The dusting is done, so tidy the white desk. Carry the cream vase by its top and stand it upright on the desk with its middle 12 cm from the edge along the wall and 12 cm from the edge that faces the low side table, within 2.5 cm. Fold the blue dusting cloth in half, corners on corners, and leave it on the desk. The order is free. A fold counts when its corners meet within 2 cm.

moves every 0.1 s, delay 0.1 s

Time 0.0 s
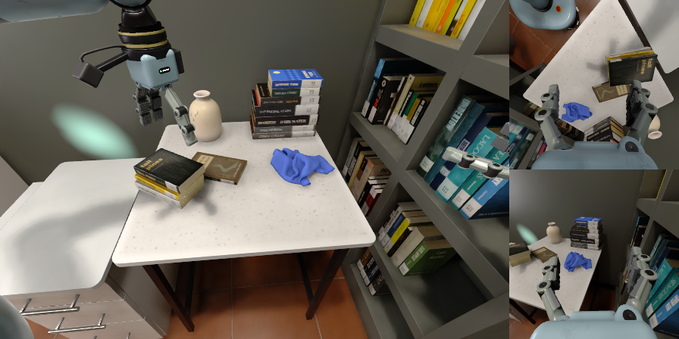C541 R589549330466506594594495535104e559544214 L456553342499600500424500564104e383499312 E540541

hold
L499502514501505502500
L497505536503513506500
L497507550503518509500
L498507553504520510500
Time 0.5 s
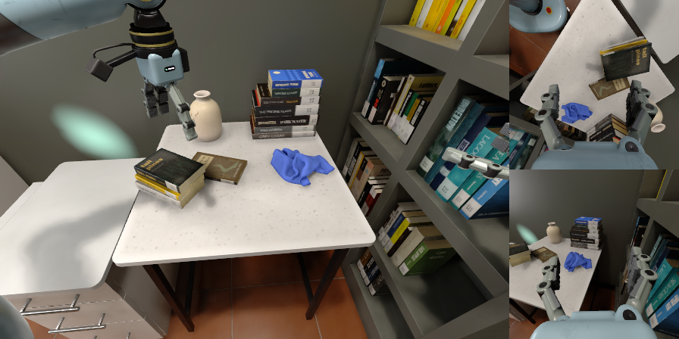C541 R589549330466506594594495534104e559544214 L456554353495600503432494573104e389509311 E540541

L498507551504520511500
L497507550505520511500
R500499499 L497506549505521511500
L497505547506521511500
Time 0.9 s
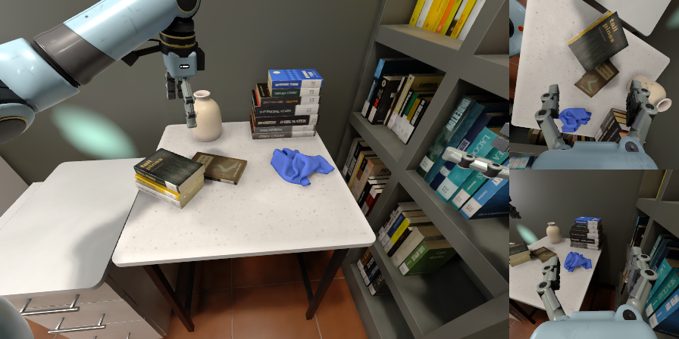C541 R589549330466506594594495534104e558544214 L454558375483598510458483589104e410525314 E540541

L497505543507524512500
L497504540507529514500
L498503538508532516500
L498502535508533516500
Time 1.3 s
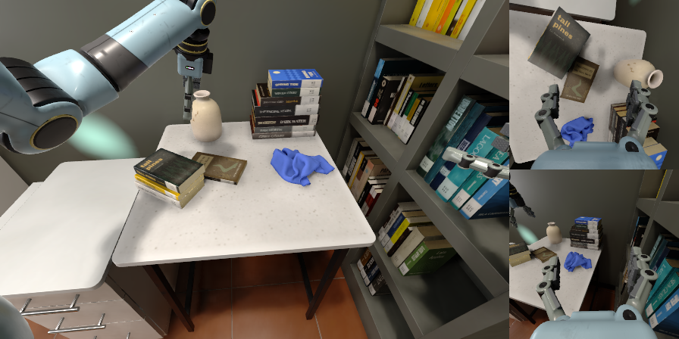C541 R589549330466506594594495534104e559544214 L453560394473593526498473596104e424528317 E540541

L499502532508533516500
L499502532508533515500
L499502531508533515500
L499502531508533516500
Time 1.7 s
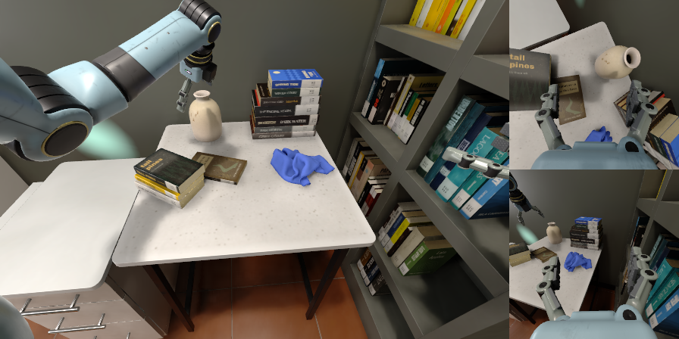C541 R589549330466506594594495534104e559544214 L453561408471582549549469582104e427530316 E540541

L499502531507533515500
L500502531507533515500
L500502530508533515500
L500502530507533515500
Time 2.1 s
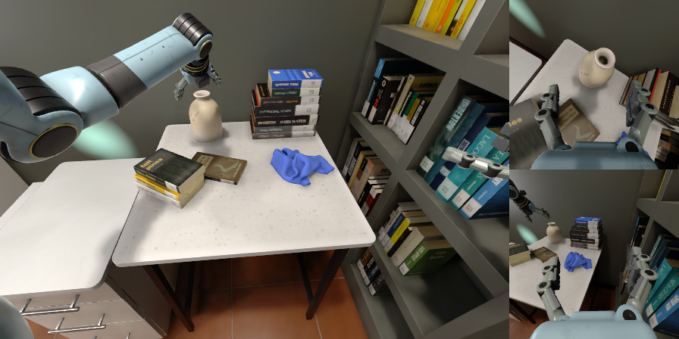C541 R589549330466506594594495534104e559544214 L453562421482571568586479546104e424530315 E540541

L500502530507533515500
L500501530507533514500
L500501521506524511500
L499499509504511505500
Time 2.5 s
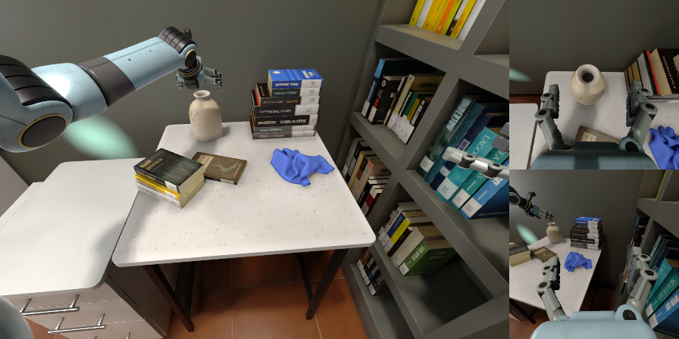C541 R589549330466506594594495534104e559544214 L453563434502563578600498500104e421527316 E540541

hold
hold
L499501501500500500492
L497508509
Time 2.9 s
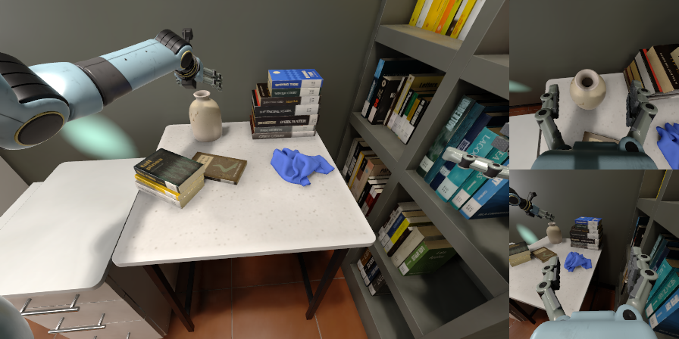C541 R589549330466506594594495535104e559544214 L453563435504561579600500495104e420527317 E540541

L495515517500500500484
L495517520
L495517518
L496515515
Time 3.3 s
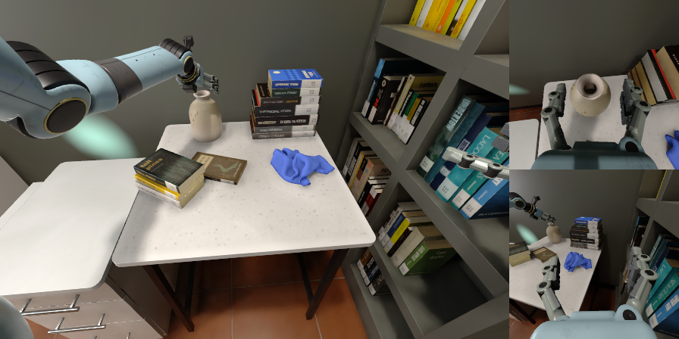C541 R589549330466506594594495534104e559544214 L451570442504562579600500495088e426525321 E540541

L497512513
L499510511
L501509508
L501505504
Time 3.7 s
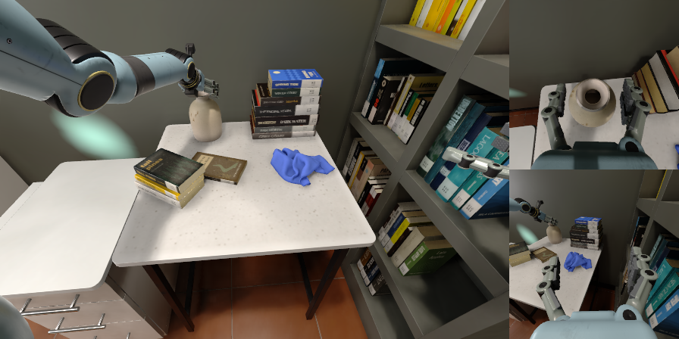C541 R589549330466506594594495534104e559544214 L450575448504562579600500495088e435520326 E540541

hold
hold
L500499500500500500460
L500500500500500500460
L500500500500500500460
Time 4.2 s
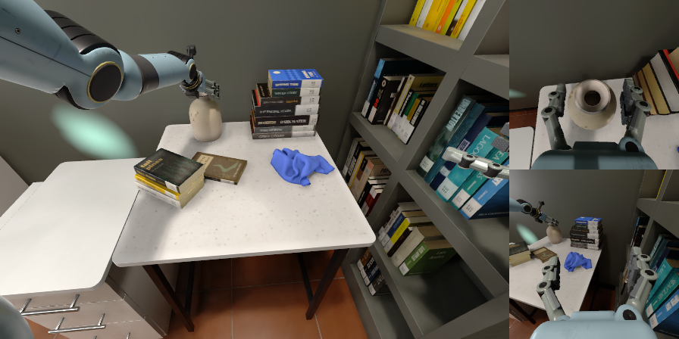C541 R589549330466506594594495534104e559544214 L450576449504561579600500495088e437518328 E540541

L500499499500500500460
L500499499500500500460
L500500500500500500460
L501500500500500500490
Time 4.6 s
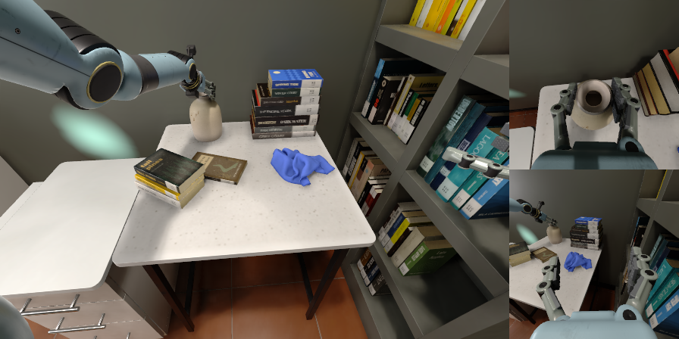C541 R589549330466506594594495535104e559544214 L450576449504561579600500495057e437518328 E540541

L501500500500500500490
L501500499500500500490
hold
hold
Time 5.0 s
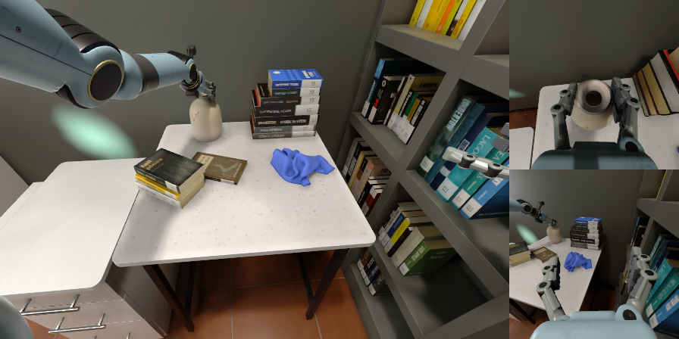C541 R589549330466506594594495534104e559544214 L450576449504561579600500495057e437518328 E540541

L500500500
hold
hold
L500494500
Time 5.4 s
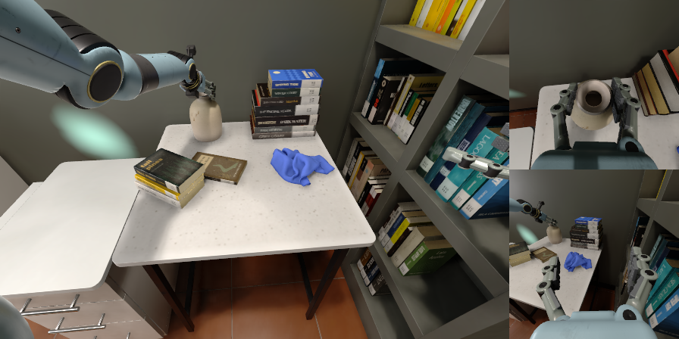C541 R589549330466506594594495534104e559544214 L450576449504561579600500495057e437518328 E540541

L500489500
L500484501
L500483500
L500486499
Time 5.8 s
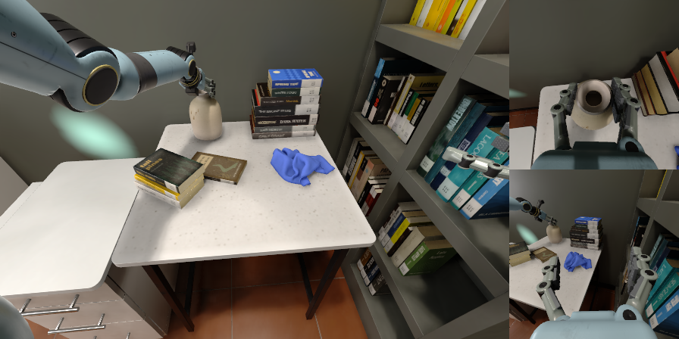C541 R592553329466506594594495534104e561548212 L453578448504562578600500495057e439523326 E540541

hold
hold
L500497499
hold
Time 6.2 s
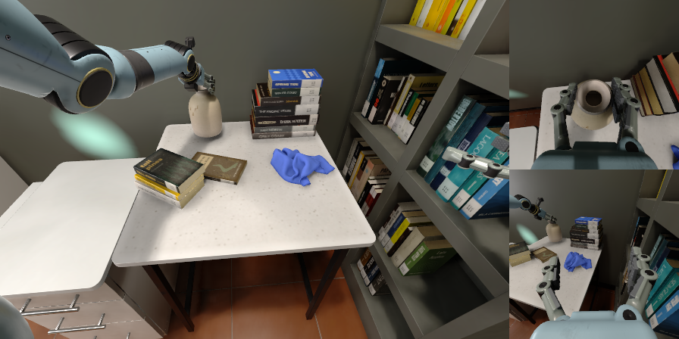C541 R592553329466506594594495534104e561548212 L453575448504562579600500495057e437523326 E540541

L497497498
L484497494500497500500
L470497490500495500500
L462497488500494500500
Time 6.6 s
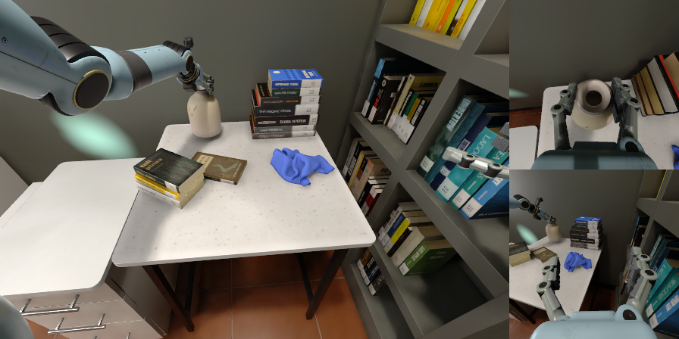C541 R592553329466506594594495534104e561548212 L451575447503562579600500496057e435524325 E540541

L463498488501493500500
L474503491
L485508494500497501500
L494509497
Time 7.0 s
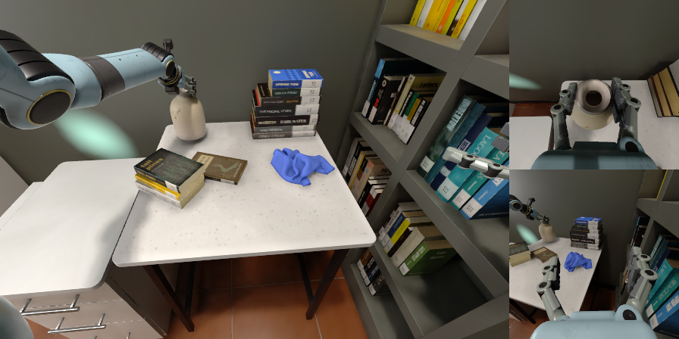C541 R592553329466506594594495534104e562548212 L437576442497561579600500504057e424526320 E540541

L499507498
L501505498
L500503498
hold
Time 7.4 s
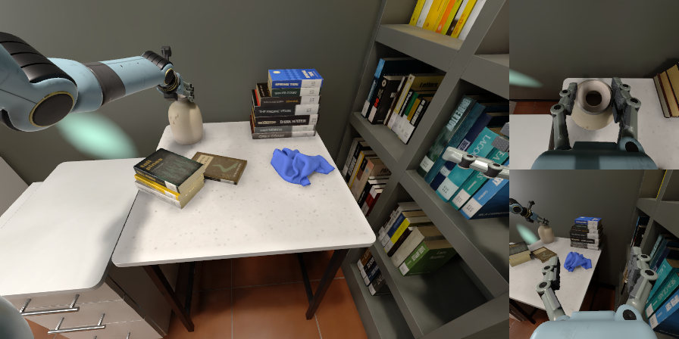C541 R592553329466506594594495534104e561548212 L435580442495562579600500506057e425527320 E540541

L500500499
hold
hold
L500498499500500500500
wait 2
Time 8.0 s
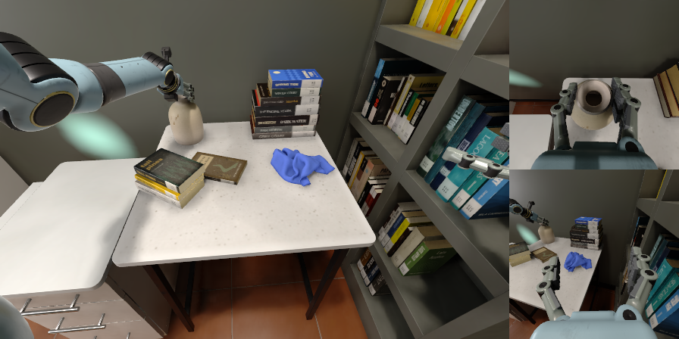C541 R589549330466506594594495534104e559544214 L432576443495561579600500506057e422523321 E540541

hold
L500497499
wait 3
L500499499500500500538
hold
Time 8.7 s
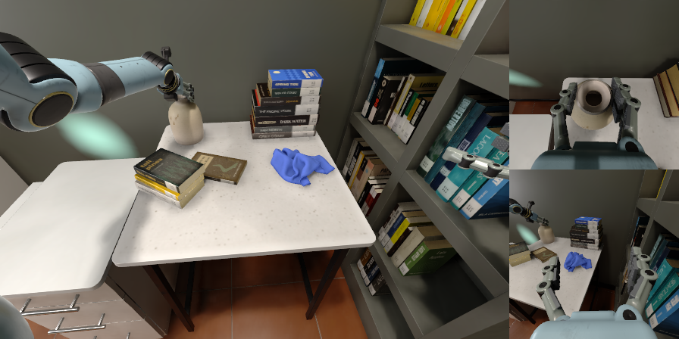C541 R592553329466506594594495534104e561548212 L435580442496562579600500506057e425527320 E540541

hold
hold
hold
hold
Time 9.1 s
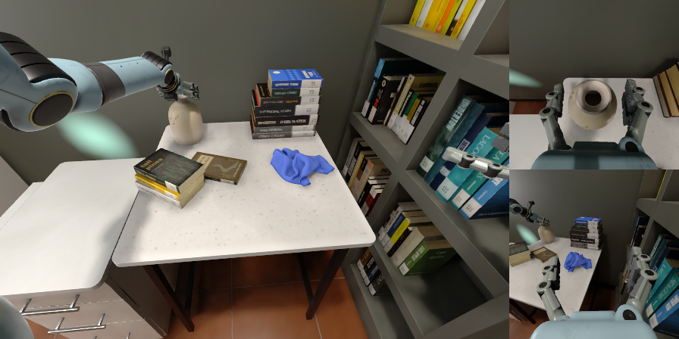C541 R589549330466506594594495535104e559544214 L432576443495562579600500506095e422523321 E540541

L500497498
L501485494
L502474490
L503468486
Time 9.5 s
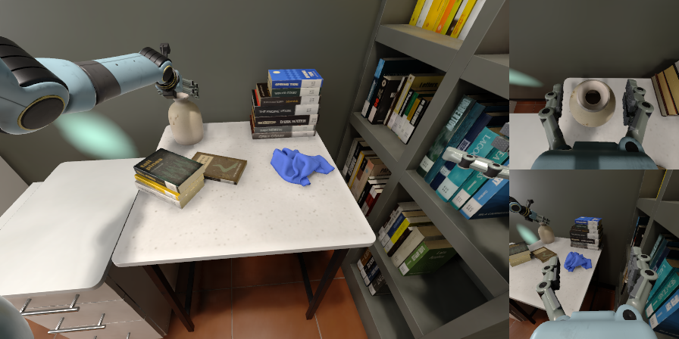C541 R592553329466506594594495534104e561548212 L435576440495562579600500506095e422527319 E540541

L508470485500500500504
L521480482
L534490480500500500507
L543497477
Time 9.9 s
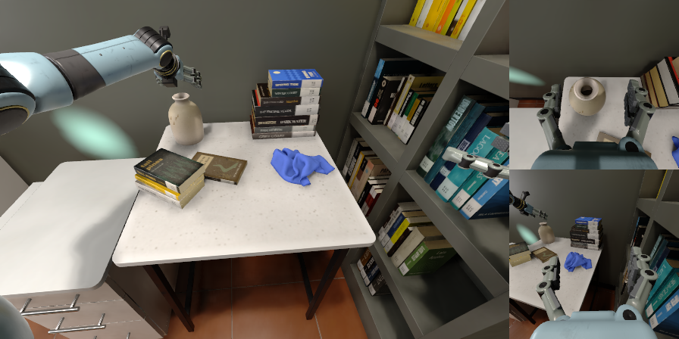C541 R589549330466506594594495535104e559544214 L439562434495562579600500506101e411523316 E540541

L548499474500501500500
L548500471500503499500
L547499470500506497500
L546498468500508497500
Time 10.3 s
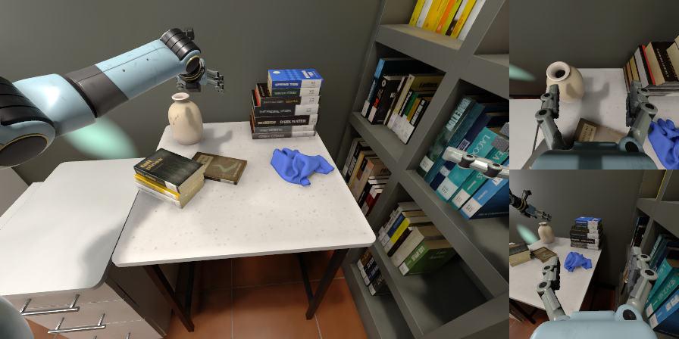C541 R589549330466506594594495535104e559544214 L458561422498561579600499503103e416531311 E540541

L546497467500508497500
L546497466500508497500
L546497466500508497500
L546498466500509497500
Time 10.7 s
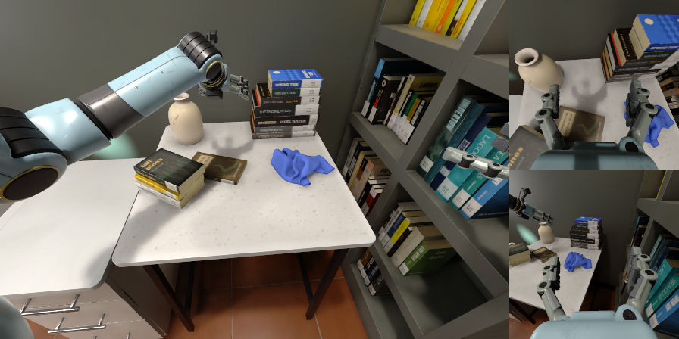C541 R589549330466506594594495535104e559544214 L478560408510561579600495492103e422538304 E540541

L546497466500509496500
L546497466500508496500
L546497466500508497500
L546497466500508497500
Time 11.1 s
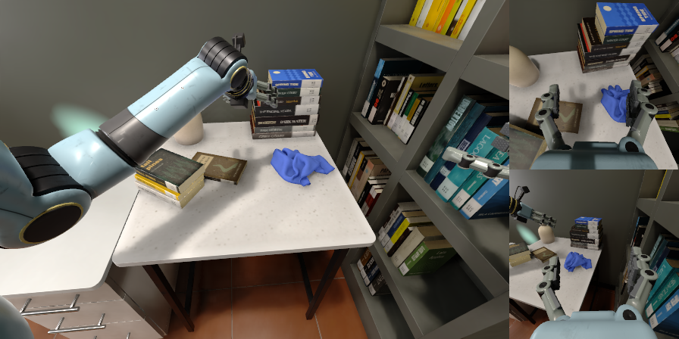C541 R589549330466506594594495535104e559544214 L497559394522560577598490480103e432545294 E540541

L546497466500508497500
L546497465500509497500
L545496465500509496500
L545496466500508496500
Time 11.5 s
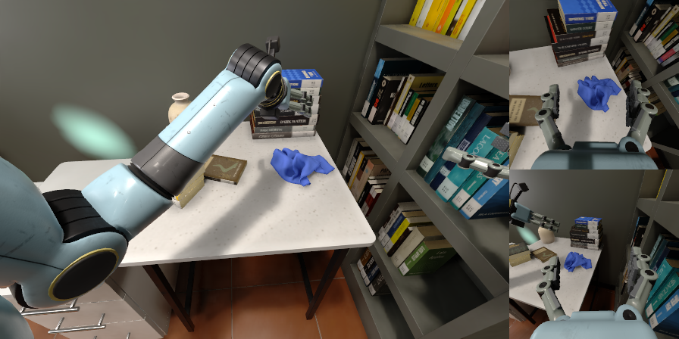C541 R589549330466506594594495534104e559544214 L517558379533559574594486468103e447550282 E540541

L541497469500507497500
L525498481500505498500
hold
hold
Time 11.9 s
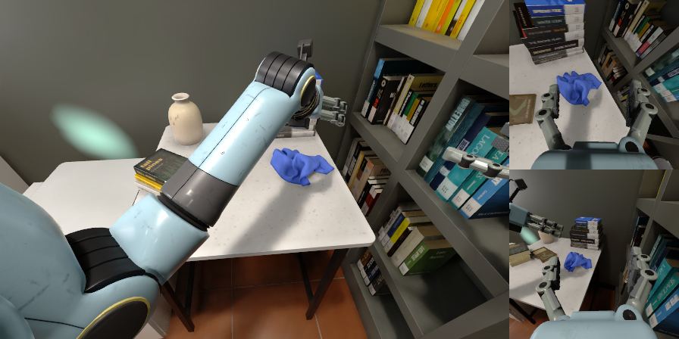C541 R589549330466506594594495534104e558544214 L530557369541557571591483461103e460551271 E540541

hold
hold
hold
R499501500 L500501500
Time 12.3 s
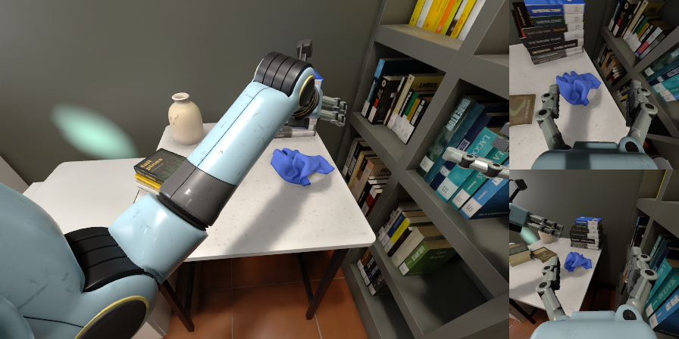C541 R589549330466506594594495534104e559544214 L530557369542557571590483461103e459551271 E540541

R499507500e500507500 L499507500e500507500
R500514499e500515500 L500514499e500515500
R500520499e500521500 L500520499e500520500
R500524500e500521500 L500524500e500521500
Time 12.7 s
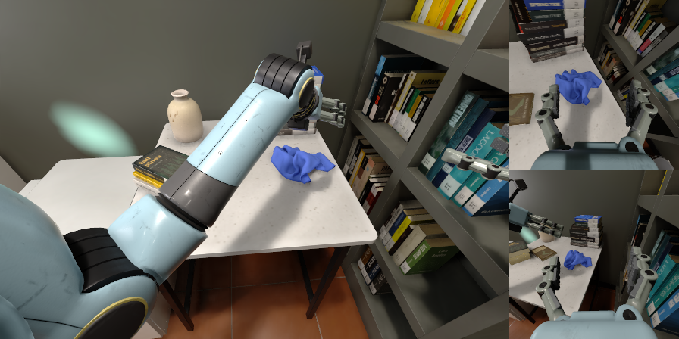C540 R590553330466506594594495534104e560547214 L532561369542557570590483460103e461554271 E540541

R500526500e500521500 L499526500e499521500
R500523500e500521500 L499523500e500521500
R500520500e500521500 L500520500500500500500e501521500
R500520500e500521500 L500519500e501521501
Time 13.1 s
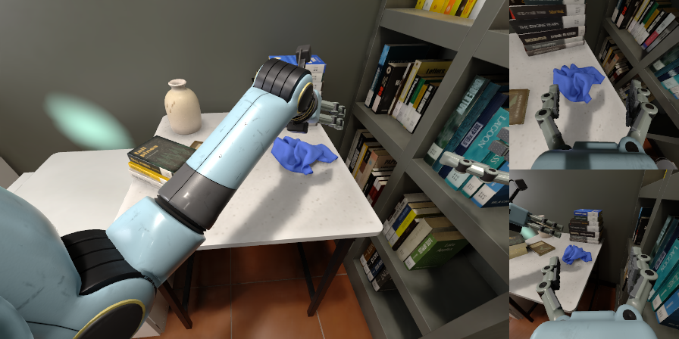C541 R591554329467506594594495534104e560546213 L532562368542557570590483460103e460553270 E540541

R500520500e500522500 L500520500e501521500
R500520500e500522500 L500520499e501521500
R499520499e500522500 L500520499e501521500
R499520499e499522500 L500520500e500521501
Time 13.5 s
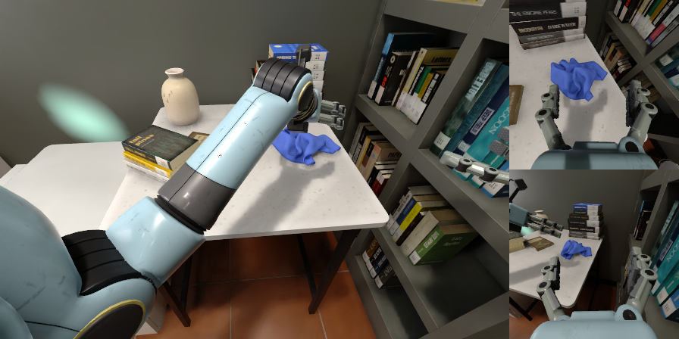C540 R591556329467506594594495534104e560548213 L533564368542557570590483460103e461555270 E540541

R500519500e500522500 L500519500e501521501
R500519500e500522500 L500519500e501521501
R500517500e500522500 L500517500e501521501
R500512500e500521500 L500512500e502520502
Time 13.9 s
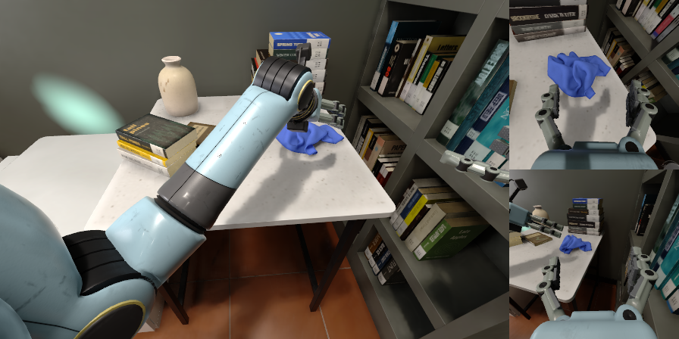C540 R592554330466506594594495535104e562547214 L533562369541557571590483461103e462554270 E540541

R500504500
hold
hold
L499502499
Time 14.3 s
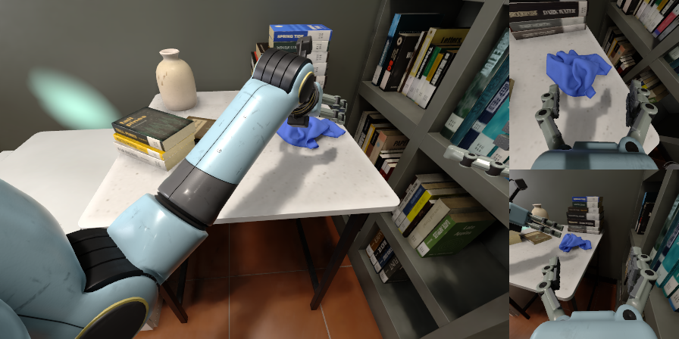C540 R591549329467506594594495534104e560546213 L533557368542557570590483460103e462553271 E540541

hold
L500502500500500500461
L504516505
L509534511499499499460
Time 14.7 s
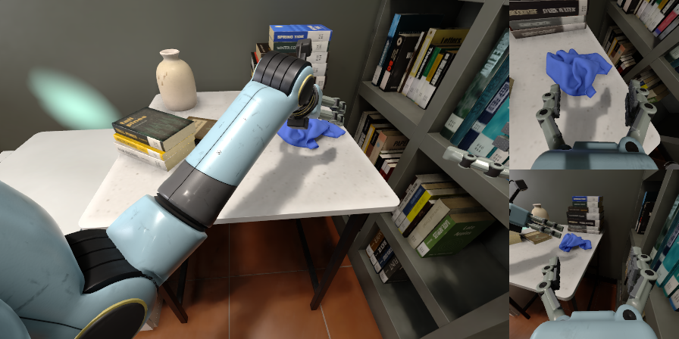C540 R591550329466506594594495534104e560546213 L533559369542557570590483460097e462553271 E540541

L510542512499499498460
L508539509499499498465
L504525504
L501510501
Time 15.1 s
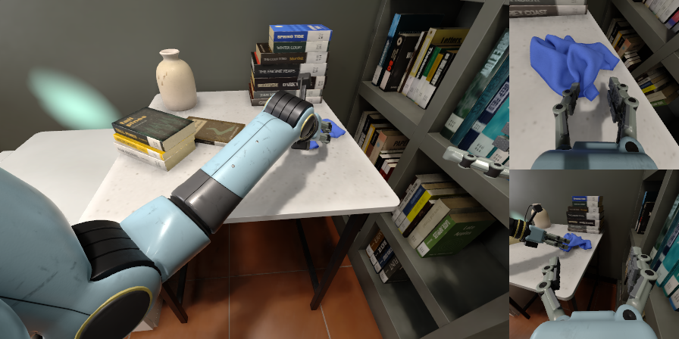C540 R591550329467506594594495534104e560546213 L537575373542558570590480462044e462553273 E540541

hold
hold
hold
L500501500
L499504500
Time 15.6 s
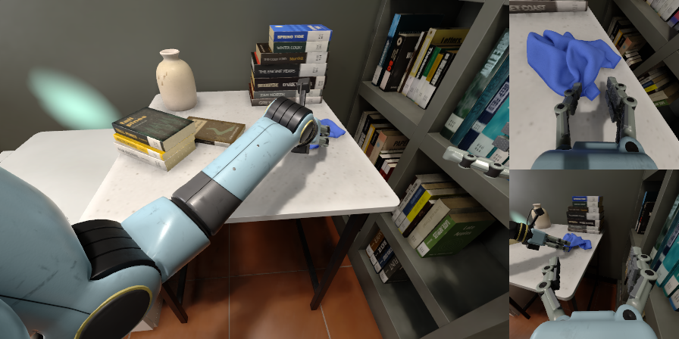C540 R591550329467506594594495534104e560546213 L537576374542558570590480462043e462553273 E540541

L499505500
L499505500
L500505500
L500505500
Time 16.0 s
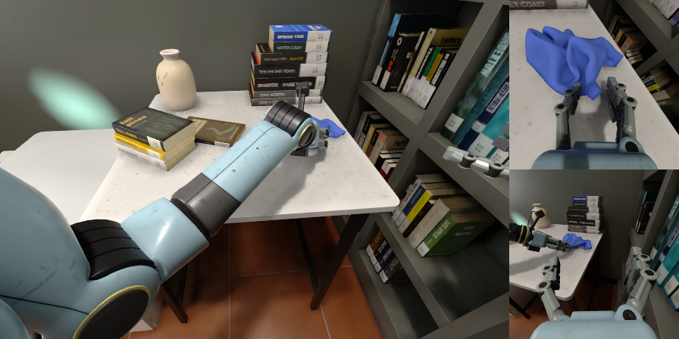C540 R591550329467506594594495534104e560546213 L537579374542558570590480462043e462553273 E540541

L500505500
L499505500
L499505500
L500499500
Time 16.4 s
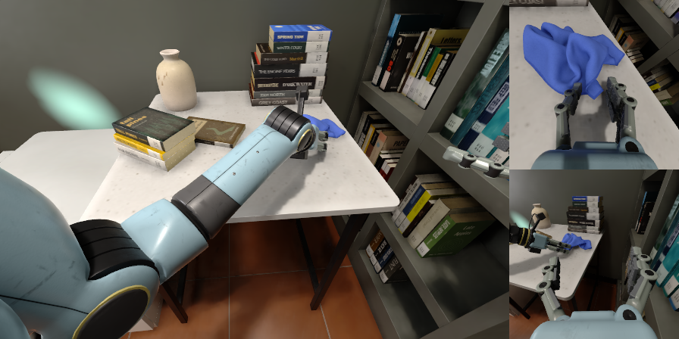C540 R591550329467506594594495534104e560546213 L537580374542557570590480462043e462553273 E540541

L500499499
hold
hold
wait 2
L500498500
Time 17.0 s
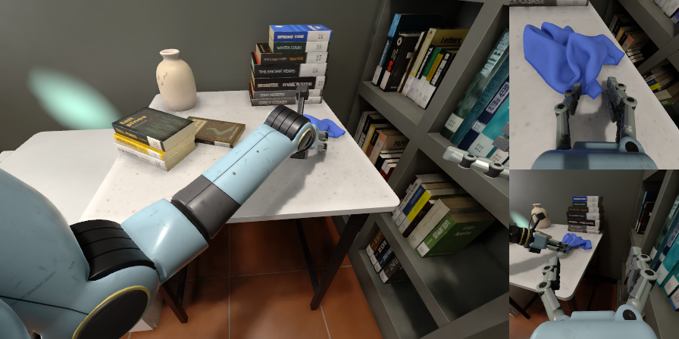C540 R591550329467506594594495534104e560546213 L537580374542557570590480462043e462553273 E540541

L500497500500500499489
L500498500498498497500
L499499500497497496479
L499499500498497497500
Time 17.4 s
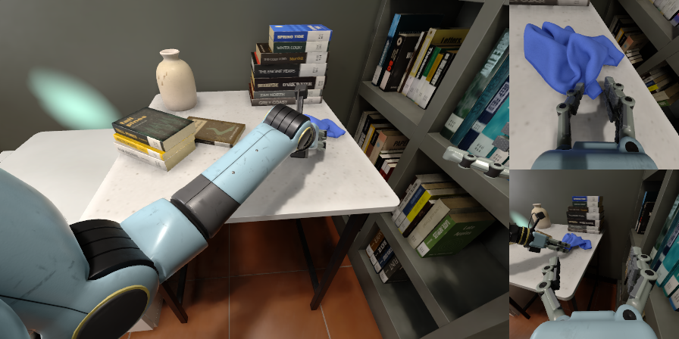C540 R591550329466506594594495534104e560546213 L537580374542558570590477464029e461553273 E540541

L499499500499498498490
L500498500500500499490
L500498500500500500492
L500498500500500500494
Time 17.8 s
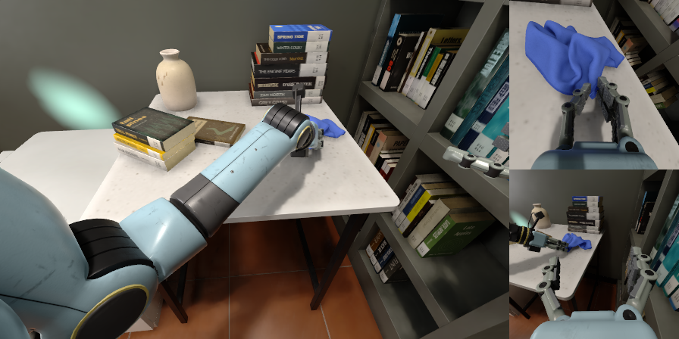C540 R591550329466506594594495534104e560546213 L537579374543557570590475466010e461553273 E540541

hold
hold
L499498500
hold
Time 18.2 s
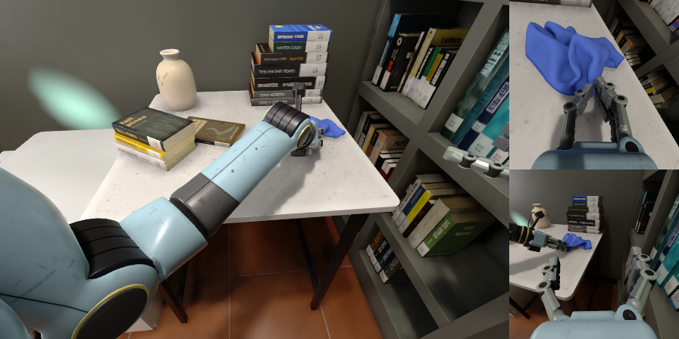C540 R591550329466506594594495534104e560546213 L537579374543557570590474466003e461553274 E540541

L500494499
L500478499
L500463500
L500472501
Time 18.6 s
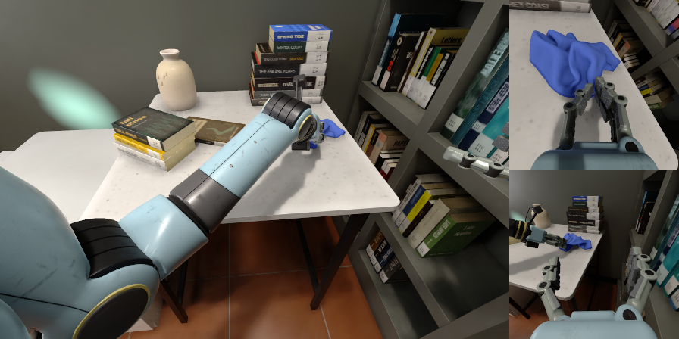C540 R591550329466506594594495534104e560546213 L537572374543557570590475466003e461553273 E540541

L500490500
L500499500
hold
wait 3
L504481501497498497500
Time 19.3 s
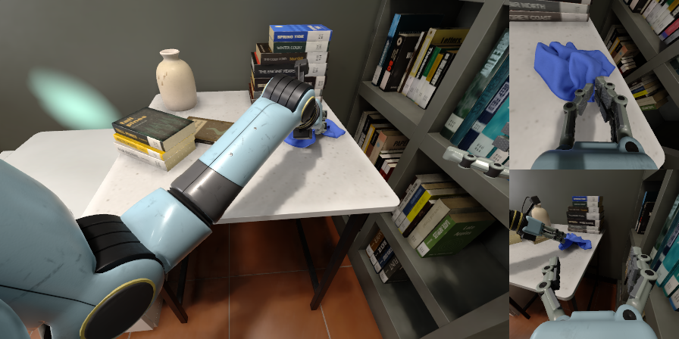C540 R591550329466506594594495534104e560546213 L537567374543557570590475466003e463552275 E540541

L509462503495497493500
L511453504494496492500
L510454503493496492500
L511454501493496492500
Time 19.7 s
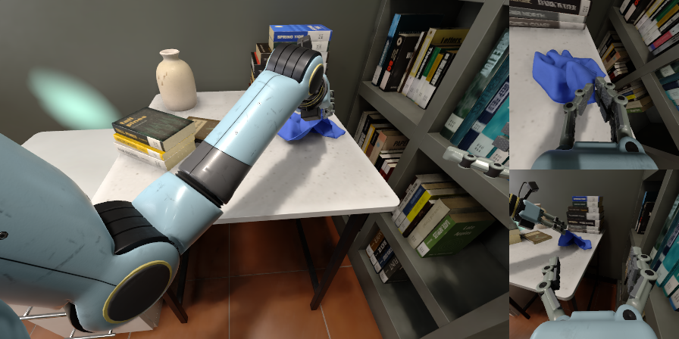C540 R591550329467506594594495534104e560546213 L539555375544558568589466471003e467550279 E540541

L510454500493496492500
L510454497493496492500
L510454494493496491500
L510454493493496491500
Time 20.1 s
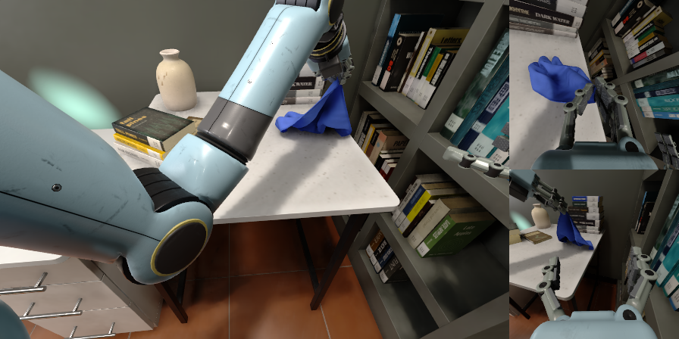C540 R591550329467506594594495534104e560546213 L544535374548560564586453481003e475546287 E540541

L509454492494496492500
L509455492494496492500
L509455492493496492500
L509455492493496492500
